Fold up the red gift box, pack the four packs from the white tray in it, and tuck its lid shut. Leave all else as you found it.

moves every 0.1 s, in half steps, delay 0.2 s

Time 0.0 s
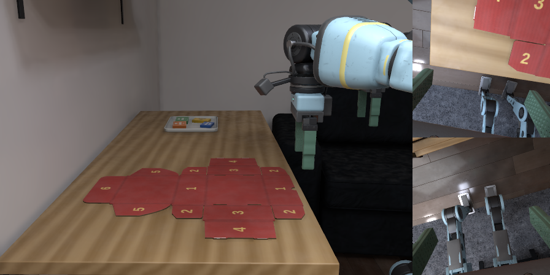C514 R606560534500600500508500600110e587528604 L548562452499600500508500600110e592517389

hold
B505499502
B518498506
B534497511
B545496514
B547496515
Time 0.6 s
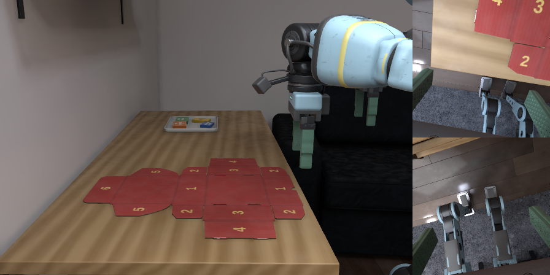C514 R602560534499600500507500600110e583528604 L545561452499600500506500600110e590517389

B539496513
B524497508
hold
hold
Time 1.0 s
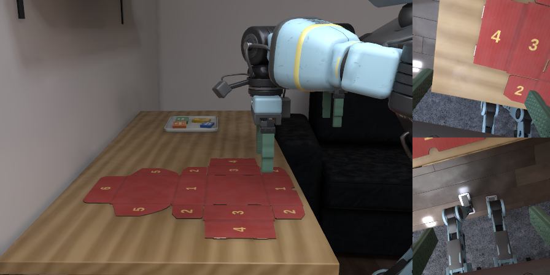C514 R581560534500600500503500600110e561528603 L527562450500600500502500600110e576517389

hold
hold
hold
hold
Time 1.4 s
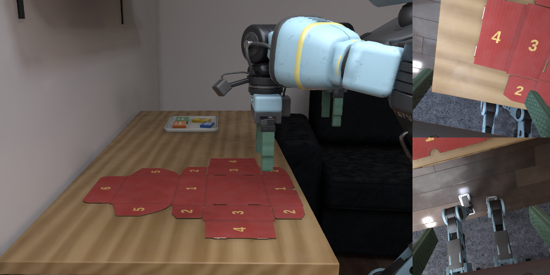C514 R582560534500600500503500600110e559528603 L528562449499600500502500600110e575517389

hold
R462516535502500500460e525478558 L497508497500500500460
R423530570502500500460e551470606 L492518493498500500460
R406536588502500500460e560496610 L489524494498500500460
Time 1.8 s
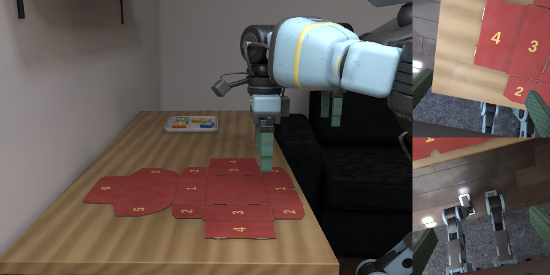C514 R581560534500600500502500600110e559528603 L528562449499600500502500600110e575517389

R408536585502500500460e558516588 L490522494498500500460
R409536583502500502460e554522568 L490522490498500498460
R407534583502500502460 L490520490498500500460
R407538583504500501460 L490524494498500500460
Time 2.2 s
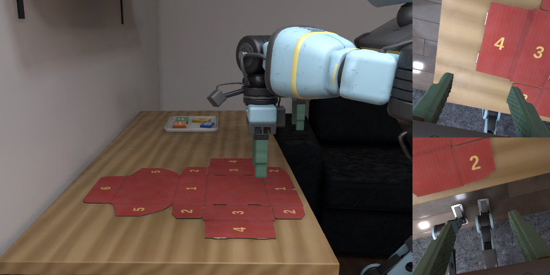C514 R558569555500600501503499600049e573527628 L525567447499600498502502600051e575519389

R407538583504500501465 L490522492498500500463
R407536583 L490522492
R407536581502500502500 L488526490
R412540578 L481548486498500498500
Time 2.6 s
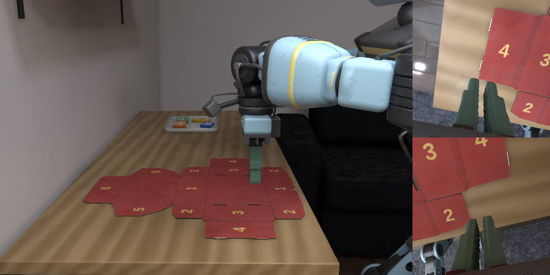C514 R541576571500600503503497600000e579530634 L523571446499600497502503600001e574521389

R423546568502500502500 L473572479496502499500
R447556546e497514497 L480584482
R474562520502500500500e494516493 L490576490498500500500
R491540504 L497546497
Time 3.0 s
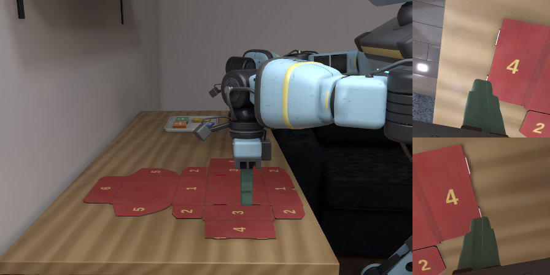C514 R524585587500600504503496600000e581533635 L519583443500600495503505600000e573525390

L498514500
hold
hold
hold
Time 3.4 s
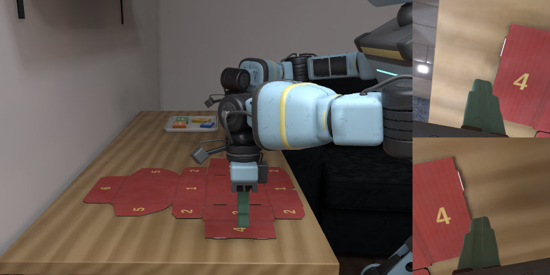C514 R522592589500600505503495600000e580536634 L518592442500600495503505600000e573530391

hold
R498518500 L500516502
R496534501 L501534504
R496542501 L501544504
R496536501 L503540503e497510505
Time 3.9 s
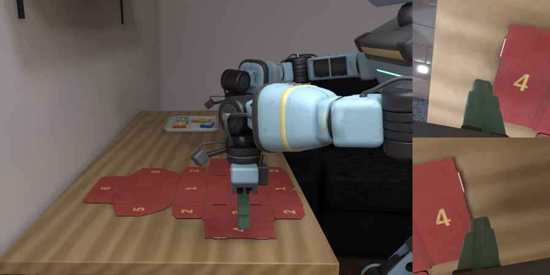C514 R522594589500600505503495600000e580536634 L518594442500600495503505600000e573530391

R498524502 L503524503
hold
hold
hold
